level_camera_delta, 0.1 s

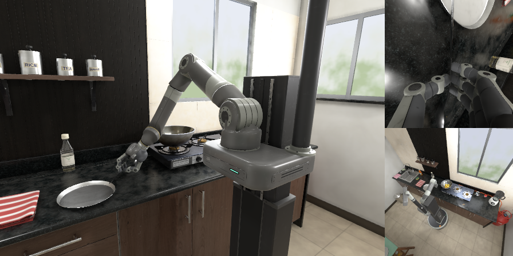R -375 474 1087, -61 79 9, -78 -62 11, 0, tips 0 -7 171, 30 11 176, 0 12 177, -30 11 177. Base. Camera 1346, 0 21 98, 100 -1 0

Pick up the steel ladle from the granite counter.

R500484500500500500500t500515492i500489495m500487494r500488495 B500500500
